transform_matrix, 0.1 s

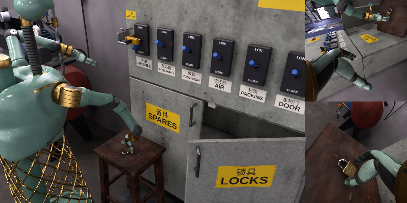R 393 -171 532, -1 0 -100, 45 89 0, 56, tips 13 5 105, 18 74 105, 3 74 105. L 455 165 947, 82 0 -57, 0 100 0, 81, tips 13 10 103, 18 -89 104, 3 -90 105. Camera -468 -1043 1498, 68 55 -48, 63 -78 -1
right matrix: -0.894 0.448 -0.006 0.393 0.448 0.894 -0.001 -0.171 0.004 -0.004 -1.000 0.532; gripper: 0.056; thumb: 0.013 0.005 0.105; index: 0.018 0.074 0.105; middle: 0.003 0.074 0.105
left matrix: -0.574 0.002 0.819 0.455 0.001 1.000 -0.002 0.165 -0.819 0.000 -0.574 0.947; gripper: 0.081; thumb: 0.013 0.010 0.103; index: 0.018 -0.089 0.104; middle: 0.003 -0.090 0.105

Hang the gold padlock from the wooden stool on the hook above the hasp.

right matrix: -0.894 0.448 -0.002 0.393 0.448 0.894 -0.003 -0.171 0.001 -0.004 -1.000 0.523; index: 0.018 0.074 0.106; middle: 0.003 0.073 0.105
left matrix: -0.574 0.002 0.819 0.454 0.001 1.000 -0.002 0.165 -0.819 0.000 -0.574 0.947; middle: 0.003 -0.089 0.105
